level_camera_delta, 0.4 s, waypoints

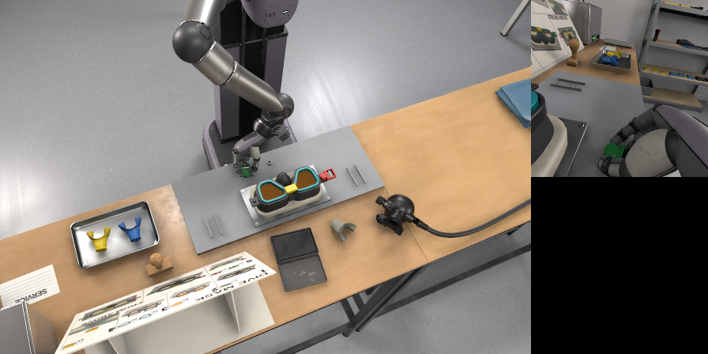R 8 1139 655, 6 79 -61, -100 0 -10, 7, tips 13 25 104, 13 53 105, 6 36 62, -8 34 55. Base. Camera 1163, 5 87 49, 100 -5 0

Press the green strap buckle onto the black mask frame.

R500501499500501500493t501511497i502489497m500500498r500500498 B500500500
